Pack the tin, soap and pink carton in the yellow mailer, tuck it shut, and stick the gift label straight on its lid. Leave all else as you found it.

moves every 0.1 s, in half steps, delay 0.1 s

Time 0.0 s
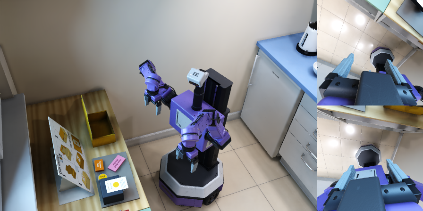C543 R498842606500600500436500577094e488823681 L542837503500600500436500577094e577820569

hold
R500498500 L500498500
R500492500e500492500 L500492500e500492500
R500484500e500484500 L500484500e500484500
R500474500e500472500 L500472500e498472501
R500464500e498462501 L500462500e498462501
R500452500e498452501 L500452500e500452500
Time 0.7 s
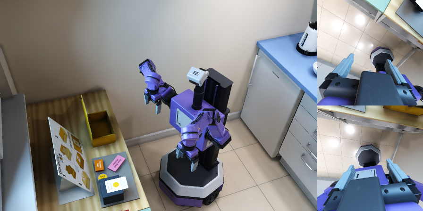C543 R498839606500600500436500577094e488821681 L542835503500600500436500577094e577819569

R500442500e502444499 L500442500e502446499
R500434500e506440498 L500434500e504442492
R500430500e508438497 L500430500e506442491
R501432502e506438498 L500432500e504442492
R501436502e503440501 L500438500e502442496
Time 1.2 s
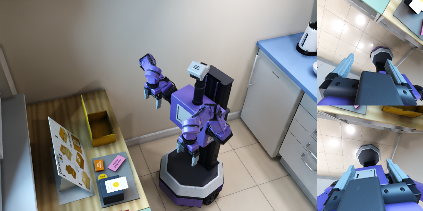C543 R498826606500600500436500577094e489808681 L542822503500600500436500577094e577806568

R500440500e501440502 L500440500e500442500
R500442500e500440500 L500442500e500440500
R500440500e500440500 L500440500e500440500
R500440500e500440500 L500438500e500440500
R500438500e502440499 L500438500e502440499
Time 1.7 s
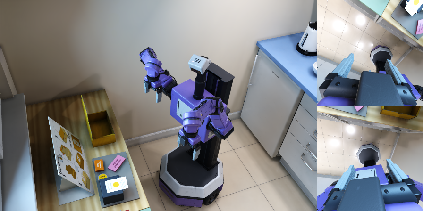C543 R498815606500600500436500577094e490796681 L542810503500600500436500577094e578795568

R500440500e500440500 L501440502e500440500
R500442500e498442501 L500442500e499442503
R500442500e500442500 L500440500e500442500
R500442500e500442500 L500442500e500442500
R500442500e500442500 L500444500e500442500
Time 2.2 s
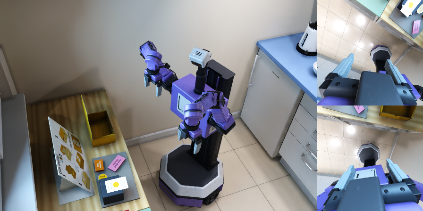C543 R498803606500600500436500577094e490785681 L542798503500600500436500577094e578783568

R501440502e500442500 L500442500e500442500
R501442502e500442500 L500442500e498442501
R500444500e498442501 L500442500e499442503
R500442500e500442500 L500442500e499442503
R500440500e500442500 L500440500e500442500
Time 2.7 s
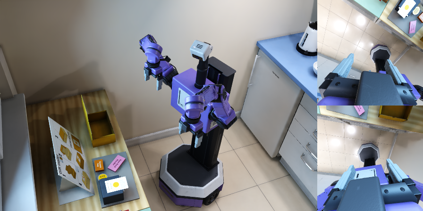C543 R498793606500600500436500577094e490776681 L542788503500600500436500577094e577774568

R500442500e500442500 L500442500e501442502
R500444500e500442500 L500442500e501442502
R500444500e498442501 L501444502e499442503
R500442500e500442500 L500440500e500442500
R500440500e500442500 L500440500e502442499
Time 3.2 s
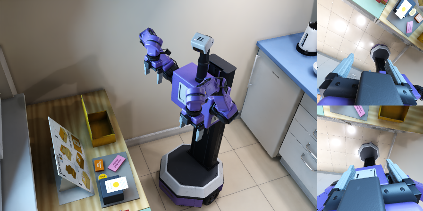C543 R498781606500600500436500577094e490763681 L542776503500600500436500577094e577761568

R500440500e500442500 L500440500e502442499
R500442500e500442500 L500442500e500442500
R500444500e498442501 L500444500e499442503
R501442502e500442500 L500442500e499442503
R501444502e498442501 L500444500e499442503
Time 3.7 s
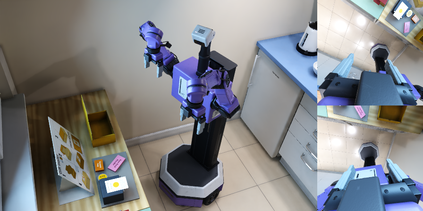C543 R498769606500600500436500577094e490751681 L542765503500600500436500577094e577749568

R500448500e494444502 L500448500e497442507
R500458500e491450501 L500458500e495444511
R500468500e491462501 L500466500e495456511
R500478500e496476501 L500478500e497472507
hold
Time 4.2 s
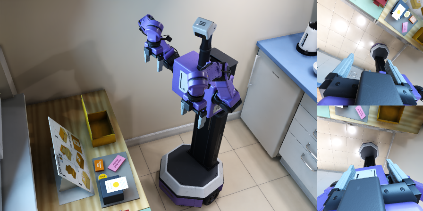C543 R498762606500600500436500577094e488742681 L542757503500600500436500577094e577740569

hold
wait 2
L501498502
hold
hold
B501500503
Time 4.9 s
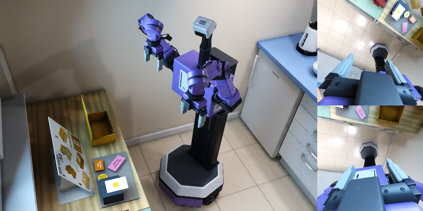C543 R498761606500600500436500577094e488742681 L542756503500600500436500577094e577739570

B506500514
B515500532
B522501549
L499506488 B527501560
B530502564
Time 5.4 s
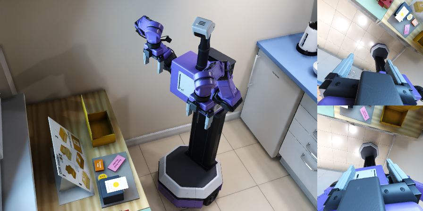C543 R498761594500600500428500569094e478742664 L552756496500600500428500570094e580739564

R502500496 B529502562
B525501554
B519501539
L500496507 B511500523
L497496507
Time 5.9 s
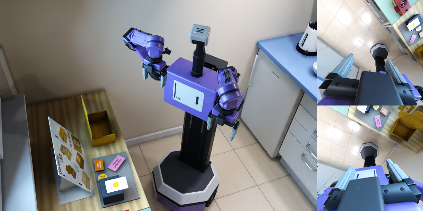C543 R500761569500600500416500554094e468742637 L573757483500600500416500554094e586739558

R498498508 L496496508
L497496507
hold
hold
hold
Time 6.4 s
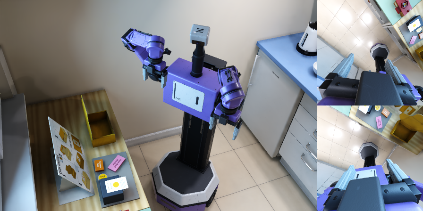C543 R500761569500600500416500554094e468742638 L572756484500600500416500554094e586739557

hold
hold
hold
hold
hold
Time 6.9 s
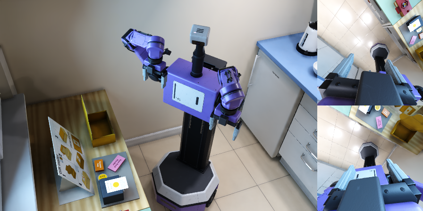C543 R500761569500600500416500554094e468742638 L572756484500600500416500554094e586739557

R478536486498494501500
R458572473496486501500
R440602463496480501500e418564478
R431612457494478502497e414576475
R430616456493478500500e417582476
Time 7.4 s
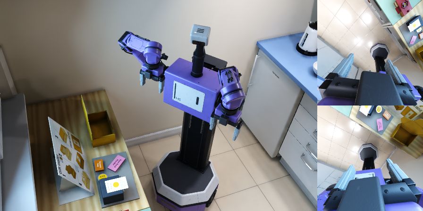C543 R494771565500600498412500548092e458749635 L573756484500600500416500554094e586739557

R432616456493478500500e423584479
R435616457494478502500e430586482
R434618458492478503500e438588483
R431618457492478503500e445588486
R430618456492478503497e450590490
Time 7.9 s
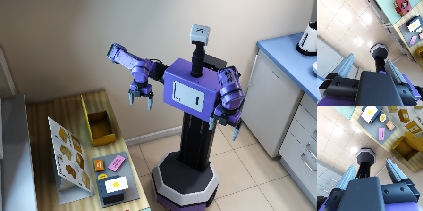C543 R481794556499600494406501535091e445766631 L573756484500600500416500554094e586739557

R430618456494478502500e457588490
R432618456494478502500e463588491
R432618456494478502500
R432618456492478503500
R431618457492478503500
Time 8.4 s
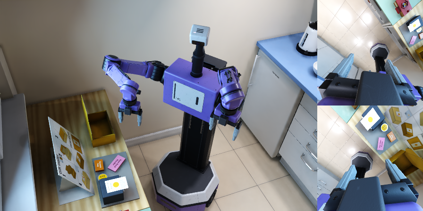C543 R468817548500600490402502520088e438783629 L572756484500600500416500554094e586739557

R431618457492478503497e482580495
R431618457491478501500e485582496
R432618456493478500500e490580492
R430618456492478503500
R430618456492478503500
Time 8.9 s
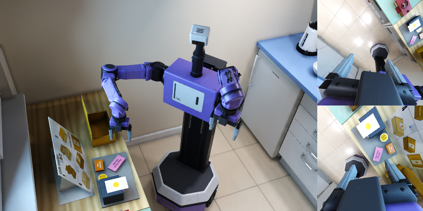C543 R454840539501599486400502505085e435798628 L572756484500600500416500554094e586739558

R430618456492478503500
R431618454492480503497e507564481
R431616454494482502497e512566475
R429614454494484502500
R424610450496488501500
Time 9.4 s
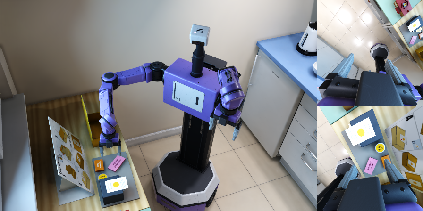C543 R441863530503598482400501491082e437810623 L572756484500600500416500554094e586739558

R425602452
R442574464
R467542479
hold
hold
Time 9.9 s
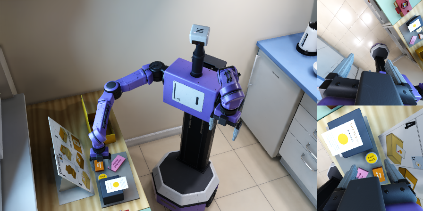C543 R430878523504598481401501487082e440815616 L572756484500600500416500554094e586739558

hold
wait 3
R499498498
hold
hold
hold
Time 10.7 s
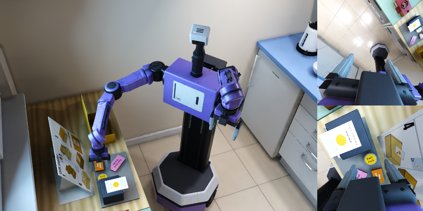C543 R429879523503598481401500487082e441816616 L572756484500600500416500554094e586739558

R503540501
R506580501500498500500e511536495
R507612503e517550493
R506616501e521552488
R503598501e521542491
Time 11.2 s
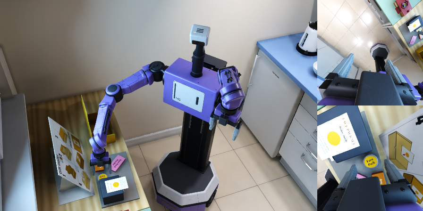C543 R430892523503598481401501486082e443822614 L572756484500600500416500554094e586739557

R501574502498500501500e516534492
R501546502
R501526502
hold
hold
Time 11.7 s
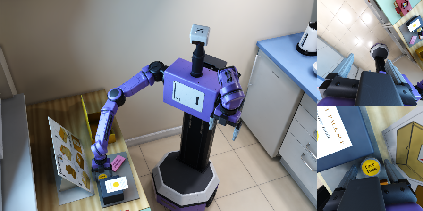C543 R430902523503598480401500486082e445826613 L572756484500600500416500554094e586739557

hold
R500500500500500500465
hold
hold
hold
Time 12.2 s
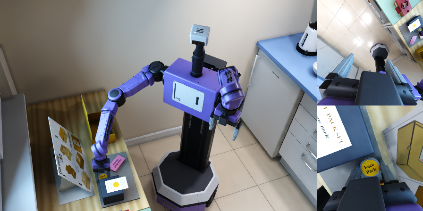C543 R430903523503598480401500486056e445826613 L572756484500600500416500554094e586739557

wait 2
R500454500500502500500
R500408500500506500500
R499366503500510500500e469444525
R500356514500514500500e467442529
R499374546502528499500
R499402582502542499500
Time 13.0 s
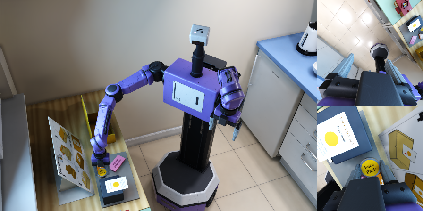C543 R430887523502598480400500490056e441819616 L572756484500600500416500554094e586739557

R499442618502556499500
R501472639502564499500e461472636
R503492652502570499500e471480641
R503502656502572499500e483484641
R503506659502572499500e494484643
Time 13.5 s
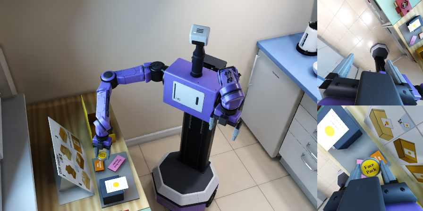C543 R430874547493598480405500530056e432811644 L572756484500600500416500554094e586739557

R501506658501572497500
R495508659501570497500
R484508657502566499500
R469510652502558499500
R451514647502552499500
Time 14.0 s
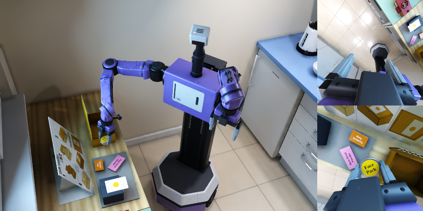C543 R429875574487598484425500566056e433808665 L572756484500600500416500554094e586739557

R435516641502544499500
R425518636502538499500
R417518632502534499500
R414518631502534499500
R413516630500534500500e549484566
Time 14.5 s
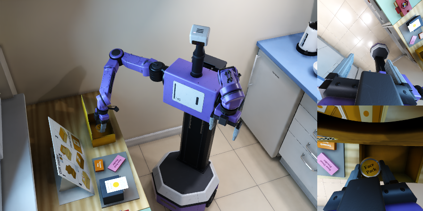C543 R415879603483598490450500586056e444805690 L572756484500600500416500554094e586739557

R419516624501532502500e544484555
R440512590501522502500e532488537
R466506554e518492519
hold
hold
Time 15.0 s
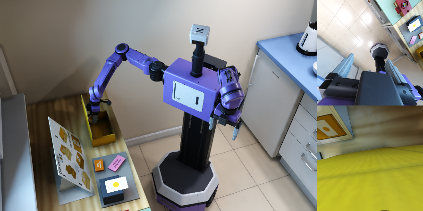C543 R403881621482598493464500593056e449803697 L572756484500600500416500554094e586739558

hold
hold
R500538500
R500576500
R500606500
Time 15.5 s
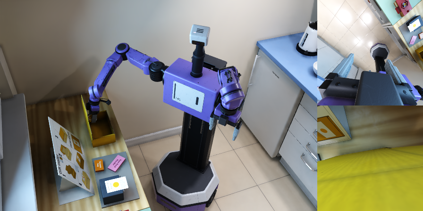C543 R402883622481598493465500594056e449803696 L572756484500600500416500554094e586739557

R500612500
R500596500
R501572502
R501544502
R503524501500500500512
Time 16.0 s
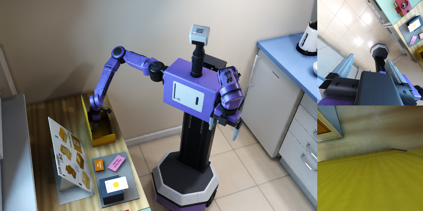C543 R402902622482598493465500594056e444806690 L572756484500600500416500554094e586739557

hold
hold
hold
hold
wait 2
R500500500
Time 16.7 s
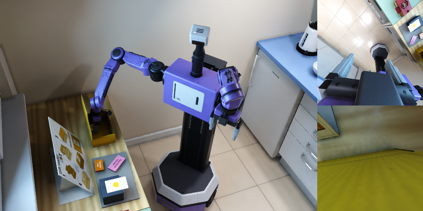C543 R402904622482598493465500594068e444806690 L572756484500600500416500554094e586739557

R501500502
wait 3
R507458503
R515414504
R524378503
R533368495500502500506
R547384466
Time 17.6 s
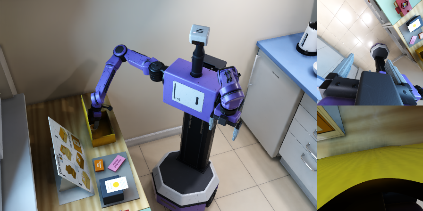C543 R405889623481598493465500594074e449804697 L572756484500600500416500554094e586739557

R561410436501502497506
R571446407502502496500
R575472388501502494507
R579488380502504496500
R578496376502504496504
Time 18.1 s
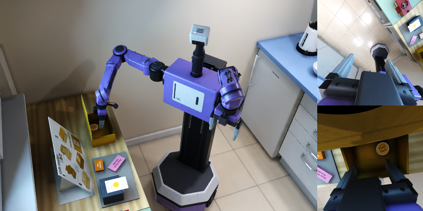C543 R417878609483598494466500594087e446804693 L572756484500600500416500554094e586739557

R577498374
R570498370499502496503
R556494367499502496500e457524370
R542492361e464522363
R526492358501504497500e474520359
